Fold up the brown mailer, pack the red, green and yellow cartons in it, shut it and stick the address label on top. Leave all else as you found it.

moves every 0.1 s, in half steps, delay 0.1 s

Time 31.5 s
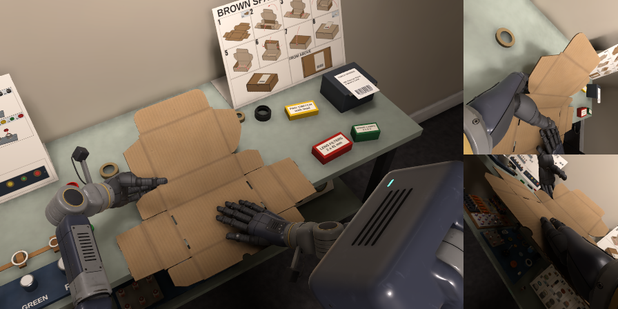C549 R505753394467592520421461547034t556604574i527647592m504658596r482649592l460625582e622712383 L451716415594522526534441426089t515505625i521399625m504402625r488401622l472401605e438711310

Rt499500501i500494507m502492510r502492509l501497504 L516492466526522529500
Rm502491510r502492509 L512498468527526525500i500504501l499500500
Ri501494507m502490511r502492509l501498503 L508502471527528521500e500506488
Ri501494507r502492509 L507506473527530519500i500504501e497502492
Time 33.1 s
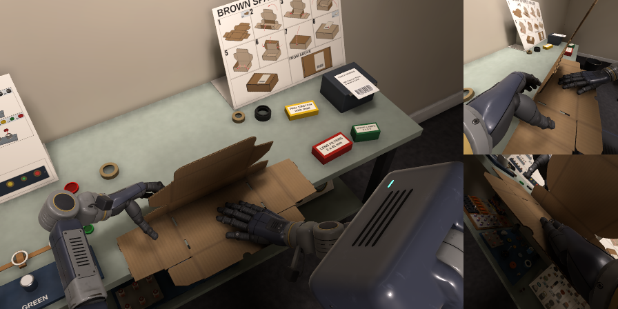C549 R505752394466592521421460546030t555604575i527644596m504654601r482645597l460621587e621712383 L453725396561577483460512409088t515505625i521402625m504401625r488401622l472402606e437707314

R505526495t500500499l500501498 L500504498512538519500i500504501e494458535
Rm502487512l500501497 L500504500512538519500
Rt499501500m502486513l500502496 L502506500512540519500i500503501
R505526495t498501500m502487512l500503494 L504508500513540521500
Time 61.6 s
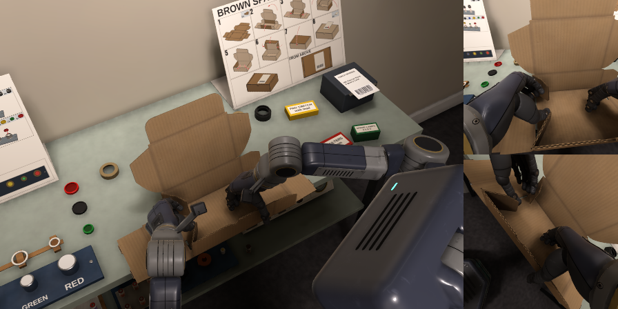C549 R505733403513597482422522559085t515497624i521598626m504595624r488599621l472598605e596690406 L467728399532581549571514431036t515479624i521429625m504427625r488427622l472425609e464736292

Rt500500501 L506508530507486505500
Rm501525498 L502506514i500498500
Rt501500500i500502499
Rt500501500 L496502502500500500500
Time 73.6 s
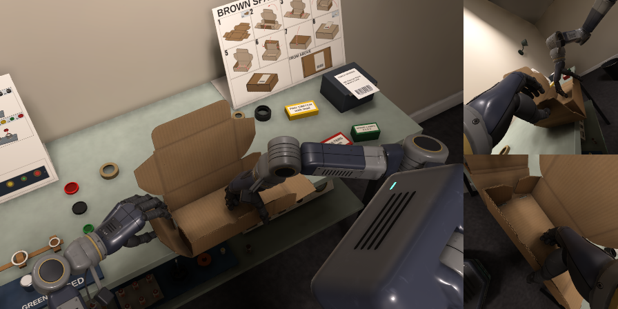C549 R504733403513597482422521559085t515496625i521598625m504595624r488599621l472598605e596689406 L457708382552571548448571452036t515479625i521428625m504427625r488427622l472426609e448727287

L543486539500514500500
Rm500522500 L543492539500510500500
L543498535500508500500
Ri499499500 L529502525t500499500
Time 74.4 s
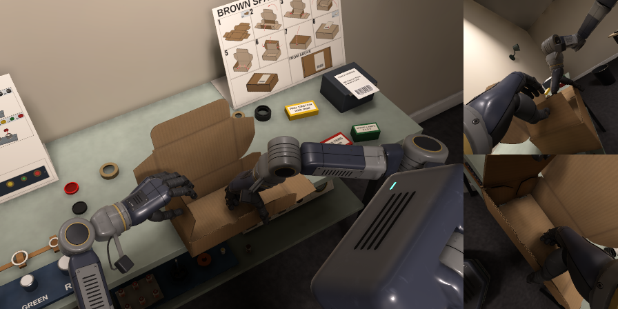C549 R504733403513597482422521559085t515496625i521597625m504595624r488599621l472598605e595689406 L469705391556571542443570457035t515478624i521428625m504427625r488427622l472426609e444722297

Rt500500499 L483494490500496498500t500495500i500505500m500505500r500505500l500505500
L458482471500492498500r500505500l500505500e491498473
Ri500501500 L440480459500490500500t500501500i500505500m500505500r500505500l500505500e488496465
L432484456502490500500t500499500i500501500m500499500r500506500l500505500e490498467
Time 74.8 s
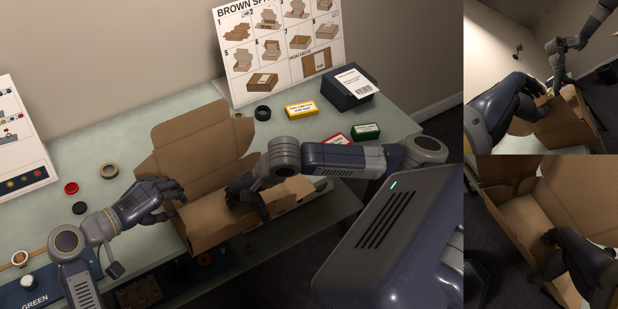C549 R504733403513597482422521559085t515496624i521597625m504595624r488599621l472598605e595689406 L461702386554571545446571455027t515475624i521433625m504432625r488432622l472431609e443722293

L430494454502492498500t501493499i499503499m500500499e494500469
Rt500500501 L428506455502494498500t501491498i499503499m500501499r500501500l500501500e496500470
Ri501501500 L433524452502494498500t501491498i500504499l500499500e504504469
L439542447500494498500t500494498i500503499m500503500e512512468
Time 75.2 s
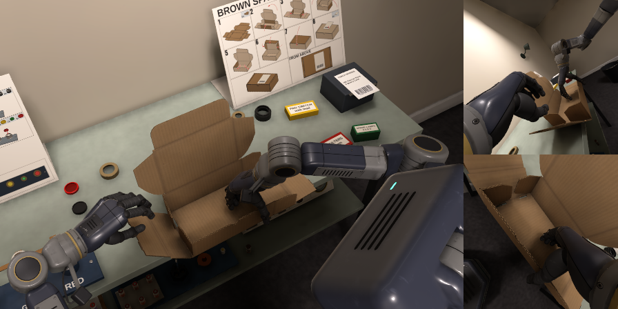C549 R504733403513597482422521559086t515495624i521598626m504595624r488599621l472598605e596689406 L447702376553569550449572453019t516469623i521436625m504433624r488436622l472434609e442722288

Rm499523499 L448560454500496498500t499503502i500499501m500502501e515516472
L461570465t500494499i500503499m500501500e518516480
L482570484t500506502i500497501m500499501e517514490
Rt500502500 L501566506498502500500t500504501i500498501m500500501
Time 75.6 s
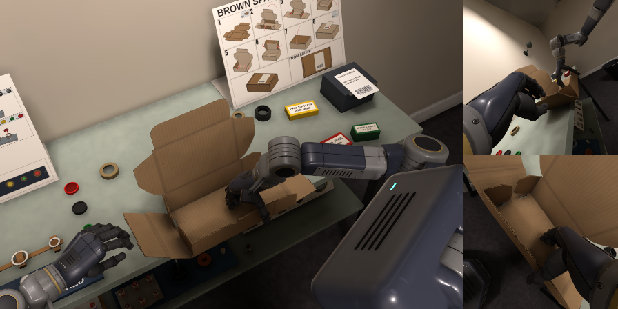C549 R504733403514597482422522559087t515494624i521598626m504596624r488599621l472598605e596689406 L437717366552568552451573453013t515465623i521438624m504435625r488435622l472433609e446726281

Ri501500499 L523538525496506502500
Rt500502500 L539504541497510504500m500501500
L546480549497512504500
Ri499500500 L546472549496514502500
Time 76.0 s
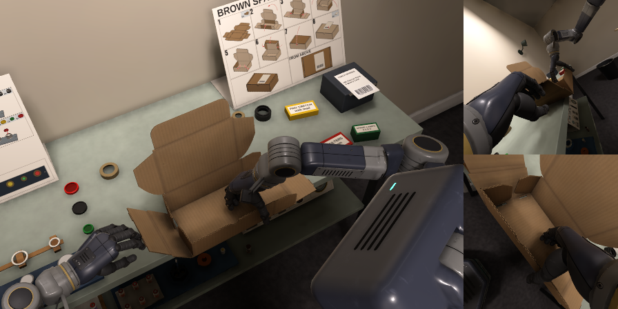C549 R504733403513597482422522559086t515496624i522598625m504595624r488599621l472598605e595689406 L445720373554570546447571455021t515471624i521435626m504435625r488435622l472433609e446726286

L546474549498516502500
Rt499501501 L545478551500516500500e480478537
L544484547500512500500
L542490543498510500500
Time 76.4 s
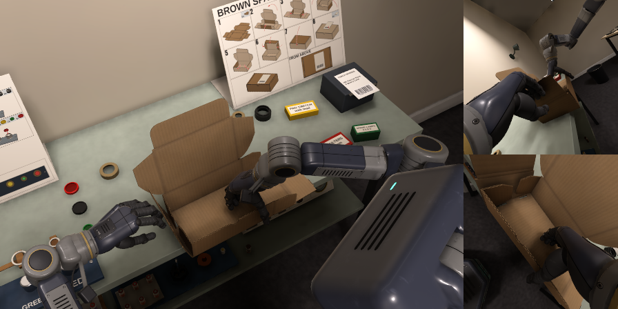C549 R504733403514597482422522559086t515495624i521598625m504595624r488599621l472598605e595689406 L454715382558571540442571460020t515471624i521435626m504436625r488435622l472433609e443722292

L528496531
Rt500502500 L512500515500502500500
L500500504
hold
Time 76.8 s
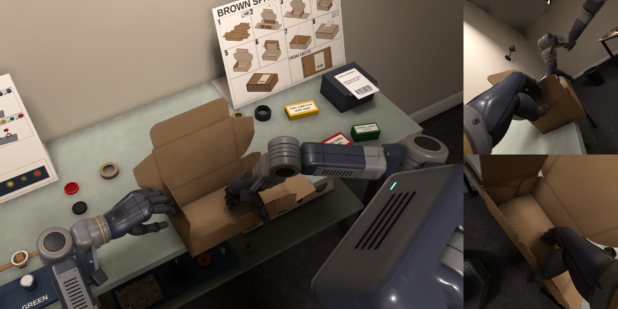C549 R504733403514597482422522559085t515496625i521598625m504595624r488599621l472598605e595689406 L459714387559571537440570462020t515471624i521435626m504436625r488435622l472433609e442721297

Rt500501500 Lm500499500
hold
L500502502
Rt501500500
Lm500498500
Rt500499499
hold
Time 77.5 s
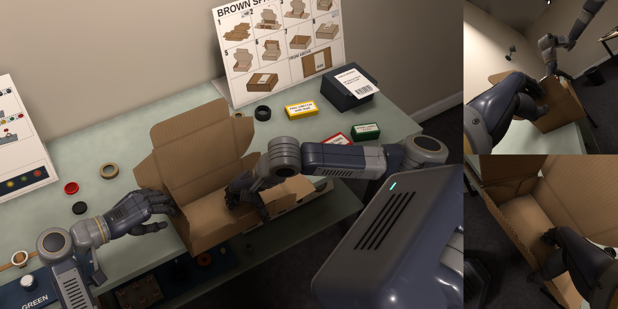C549 R504733403514597482422522559085t515496625i521598625m504595624r488599621l472598605e595689406 L459714387559571537440570462021t515471624i521435626m504435625r488435622l472433609e442721297

hold
hold
Lm501499501
Rt500500501
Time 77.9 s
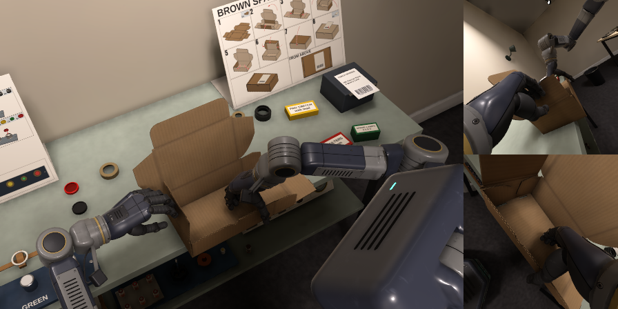C549 R504733403514597482422522559087t515495624i521598625m504595624r488599621l472598605e595689406 L459714387559571537440570462021t515471624i521435626m505434626r488435622l472433609e442721297

Lm500500501
hold
Rm500522499
Rt499502500 L502502504t500503500i500497500m500497500r500497500l500497500
Rt499503500 L507502507499500504500t500512500i500489500m500489500r500490500l500489500
L514504512497502506500t500515500i500485500m500484499r500486500l501487500
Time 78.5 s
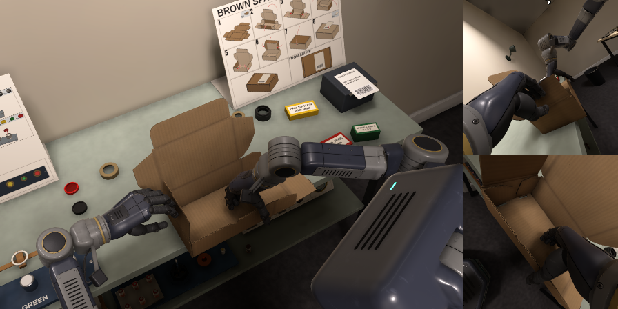C549 R504733403514597482422522559087t515494624i521598625m504595624r488599621l472598605e595689406 L459714387559571537440570462024t515472624i521434626m504434626r488433622l472431609e442721297

Rt500502501 L518506514495504507500i500486500m500483499
L520510516495504507500i500488500m500492500r500493500l500494500
L520516516495504509500i500491499m500499500
L518518514493504509500t500501500i500493499
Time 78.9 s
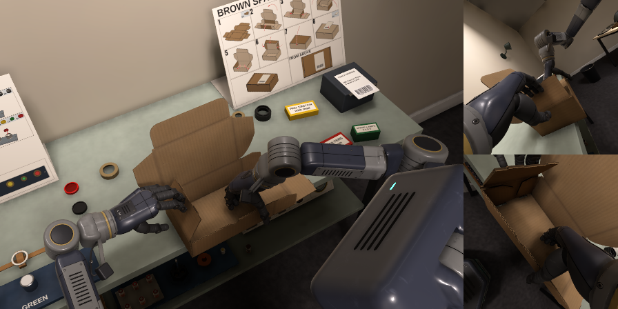C549 R504733403514597482422522559087t515494624i521598625m504596624r488599621l472598605e595689406 L463715389556576534435565461052t515486624i521421625m504417625r488420622l473418609e442719300

L514520512492504513500m500503500l500499500
Rt500504500 L511524511490504517500i500501501
L507524509488504520500i500504501
L505522507487504522500e483476510
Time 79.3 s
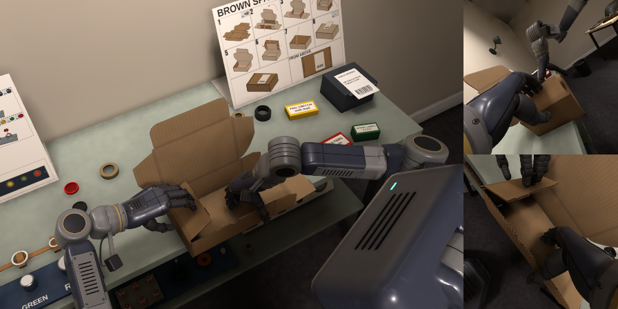C549 R504733403514597482422522559086t515495625i521598625m504596624r488599621l472598605e595689406 L465719391550582528428557460055t515487624i521415625m504418625r488419622l473417609e441718302

Rt499501500 L501522506489504522500m500504500
Rm499521500 L499522504488504520500
L499522504488502520500m500505500
Rt499500501 L498522502489502522500i500501500
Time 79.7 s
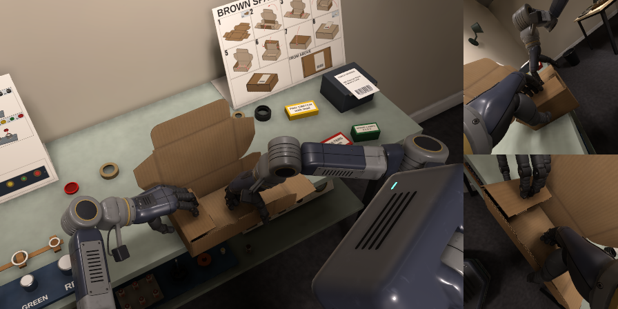C549 R504733403513597482422522559084t515497624i521598625m504596624r488599621l472598605e595689406 L466724391535592518418540458053t515487624i521419626m504418625r488419622l473417609e437712305

L496518502489504522500m500505500
Rt499500500 L494516503489504522500
Rt500501500 L496512502492502515500
L496508500
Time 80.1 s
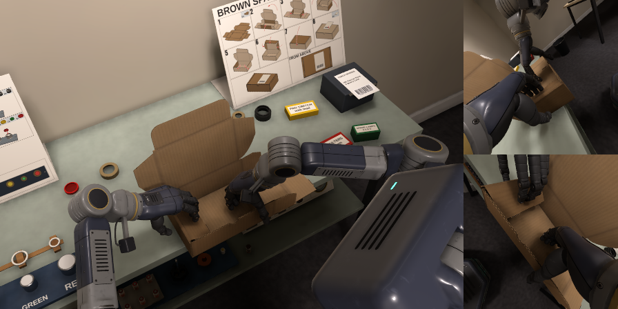C549 R504733403513597482422521559086t514496625i521598625m504596624r488599621l472598605e595689406 L465726391521597511413524458052t515487624i521419625m504420625r488419622l473417609e435708307

L496508500
Li501501500
Lt500497500m500502500r500504500l500503500
L500512500499500504500t500495500i501500500m500501500r500505500l500504500
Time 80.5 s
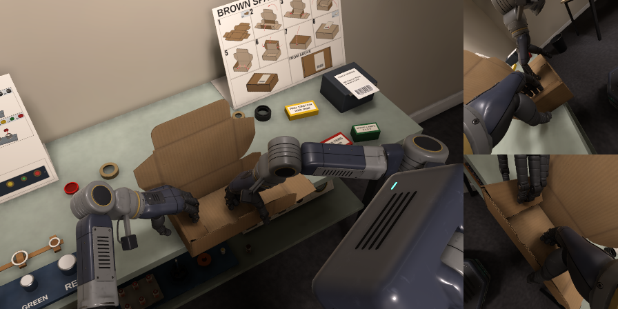C549 R504733403513597482422521559085t515496625i521598625m504595624r488599621l472598605e595689406 L465726391520597510412523458052t515487624i521419625m504420625r488419622l473417609e435708307

L502516498497502506500i499500500r500505500l500504500
L502516498495504507500t500496500i499500500m500501500r500505500l500504500
Rt501500499 L500516500t500496500m500501500r500501500l500504500
L500518502495502505500t500496500l500504500
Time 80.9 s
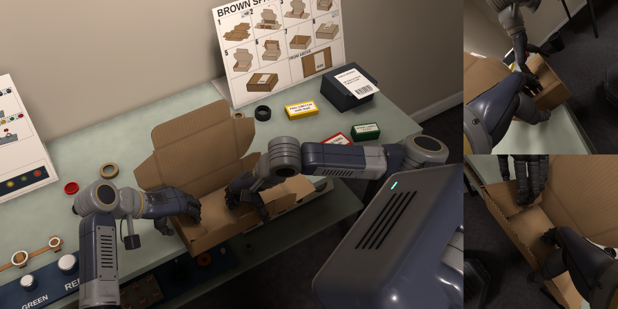C549 R504733403513597482422521559085t515496625i521598625m504596624r488599621l472598605e595689406 L465728391517598509411519459048t515481624i521418625m504419625r487424622l473423609e435708308

L502518502495502507500t500496500i501500500m500501500l500504500
Rt500499500 L502518504495502507500t500496500m501500500l500505500
L502518504t500496500r500501500l500505500
L500518504497502504500t500496500i500501500l500505500
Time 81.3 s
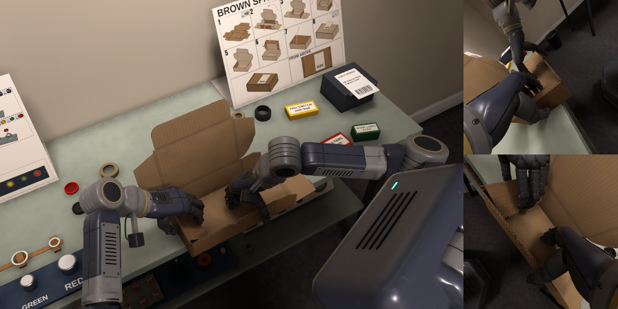C549 R504733403513598482422521559087t516495624i521598625m504595624r488599621l472598605e595689406 L466729391514599507410516460045t515476625i521416625m504417625r487423622l473429609e436707309

L500518502495502507500t500496500m499500500r500501500l500505500
L500516502t500494498i500505500m500502500r501500500l500490500
Rt499501501 L500516502495502505500m500503500r500501500
L498518502495502507500
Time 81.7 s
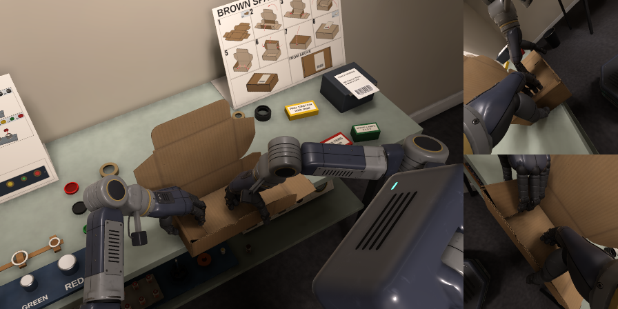C549 R504733403513597482422521559087t515494624i521598625m504596624r488599621l472598605e595689406 L467730392511599505409512461044t515476624i521416625m504417625r488422622l473423610e436707310

L496518500495502507500e496494500
Rt499503501 L496518500495502507500e494492501
Rt499504500 L494518499
L490518499497500504500
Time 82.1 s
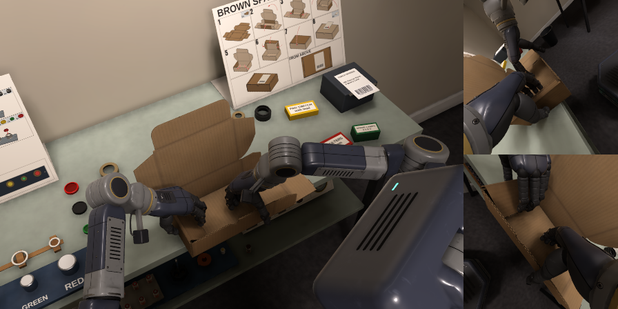C549 R505733403513598482422521559088t515493624i521598625m504596624r488599621l472598605e595689406 L467730392509600504408510462044t515475624i521416625m504417625r487422622l473421609e435705311

Rt500504500 L488518498
L488518498
L488516498t499497500
L488514498
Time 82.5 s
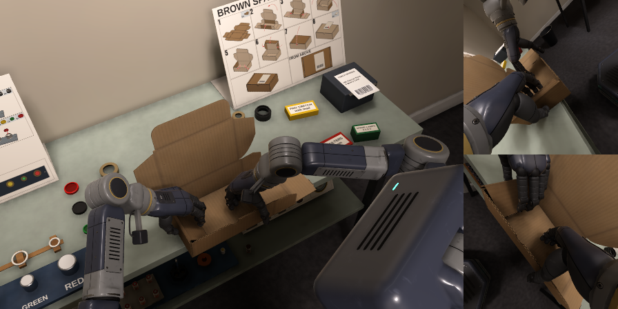C549 R505733403513598482422521559084t515498624i521598625m504596624r488599621l472598605e595689406 L466730391508600505408510462043t515473623i521414625m504416625r487421622l473421609e435705311

Rt500499500m499520500 L488512498495500505500
hold
L490510497r501502499
L488510498
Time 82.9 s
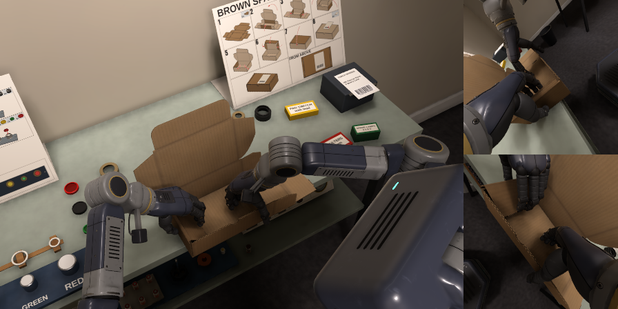C549 R505733403513598482422521559086t515496624i521598625m504596624r488599621l472598605e595689406 L466730391508600504408508462043t515473624i521413625m504415625r487420622l473421609e434705311

L487510496
L485510496r500502500
Rt499500500m498520500 L485510494t501498499r500501500
L483510494i500508500r500501500
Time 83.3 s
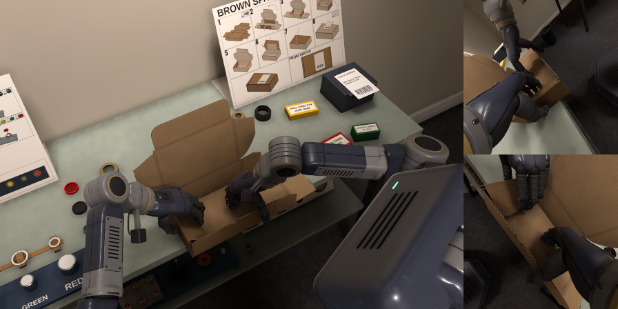C549 R505733403513598482422521559086t515496624i521598625m504596624r488599621l472598605e595689406 L465730391507600503408508462043t515472624i521412625m504414625r488419621l473421609e434704311

L483512494r500501500
Lr500501500
Lr500501500
hold
Rm498521499 Lr500501500
hold
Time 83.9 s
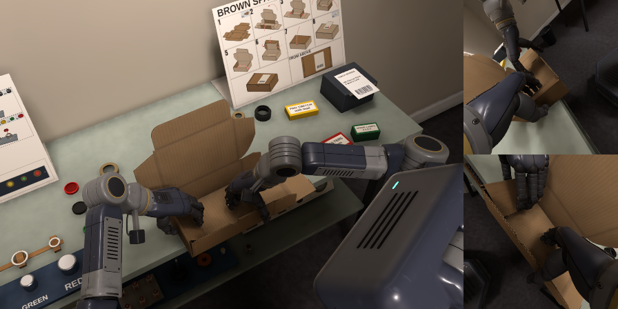C549 R505733403513598482422521559086t515496624i521598625m504596624r488599621l472598605e595689406 L465730391507600504408508462044t516470623i521411625m504412625r487417621l473421609e434705310

R496502500500500500500 L496502500500500500500
hold
R498506500m499507499 Lt499497500i500506500m500503500r500501500
Rm501493501
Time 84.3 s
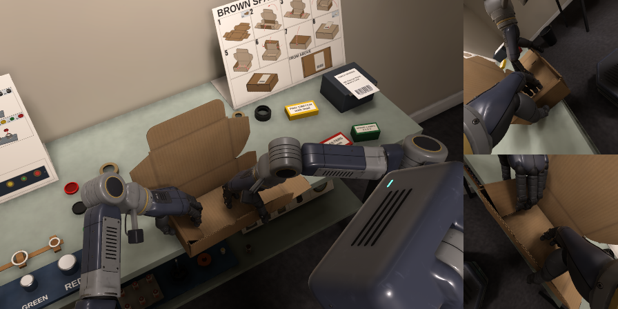C549 R503732403512598484421519559095t514495624i521598625m503613624r488599621l472598605e596690406 L464730391508600504408509462042t516472623i521414625m504416625r487418621l473420609e434705310

Rt501500500m501490502 Lr500501500
Rm501494502
R505516495493500493500m501490502 L497506494
R513530492486500486500t500501500 L495512489498500502500r500501500
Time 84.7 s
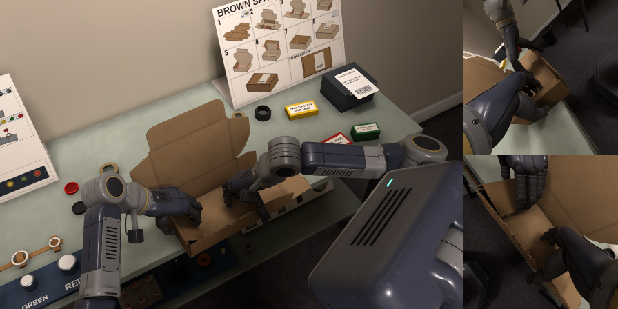C549 R504732404512598483422520559095t515495624i521598625m504611624r488599621l472598605e596690406 L464730391508600504408508462042t516472624i521414625m504416625r487419621l473420609e434705310

R515538490484502484500m500490502 L493514489
Rm499487503
hold
Rm499485505 L497510494496502502500
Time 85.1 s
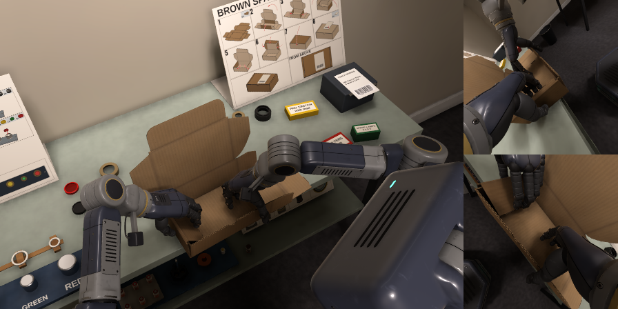C549 R504733404513597482422521559095t516495624i521598625m505613620r488599621l472598605e595690406 L464730390507600504408508461041t515470623i520413625m503415625r487419622l473420609e434705309

Rt499506501i500496501m499489506r500495501l500496502
Rt500511502i500493501m499488506 L500508496
Rt500509502i500495501l500497501 L502508498
Rt500504500 L502508500
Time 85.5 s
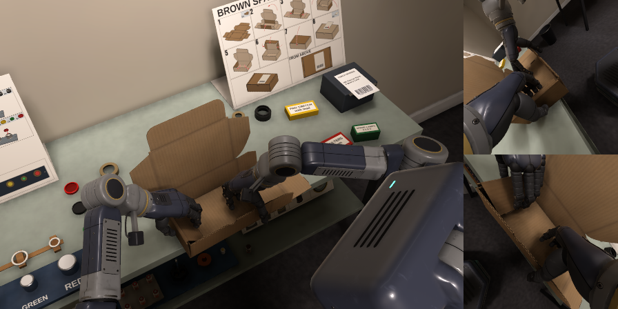C549 R504733404512598482422521559087t515501625i521593626m505614620r488595622l472595607e596690405 L464730390507600504408508461041t515470623i520413625m503415625r487419622l473420609e434705309

Rt499500500i500501500 Lt501498499r500501500
Rt500498499m499488505
Rr500499500l499503499
Lr500501500
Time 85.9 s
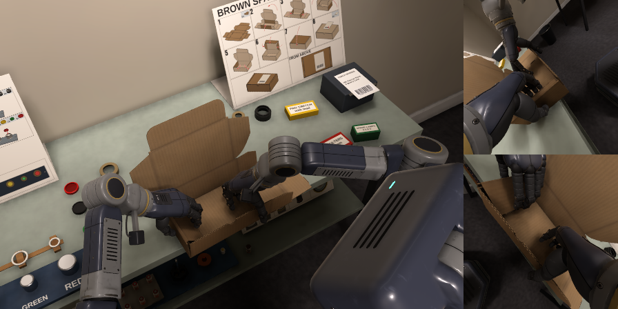C549 R504733404512598482422521559087t516501625i521593626m505613620r488594622l473592608e596690405 L464730390507600503408507462041t515471623i520414625m503416625r487420622l473420609e434705310

Rl499502499
Rm499488505r500499500
Rt499500500
Rt499499500
